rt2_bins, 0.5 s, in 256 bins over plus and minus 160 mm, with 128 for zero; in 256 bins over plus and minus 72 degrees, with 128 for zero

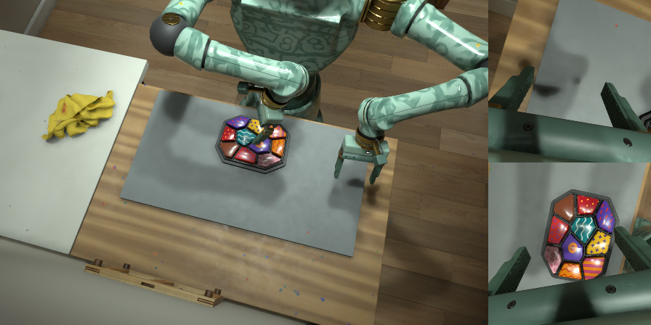R 439 -23 199, 18 -36 -91, -91 -42 -1, 110. L 499 287 140, 50 5 -87, 11 -99 0, 88. Base. Camera 849 97 1097, -30 -12 -95, -28 96 -3

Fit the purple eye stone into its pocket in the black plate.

0 128 121 124 127 127 128 0 128 128 128 128 128 128 52 128 128 128
